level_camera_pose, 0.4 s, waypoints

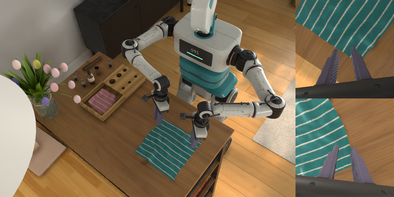R -69 1329 854, -14 98 -15, -33 9 94, 29. L 101 1329 714, -18 98 -6, -5 6 100, 29. Base. Camera 2344, -7 80 60, 100 9 0
R483832463486598485467509594029 L525832428482598494495506600029 B500500500

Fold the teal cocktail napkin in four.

R480830459490599494512507599035 L521830425489599498526505596035
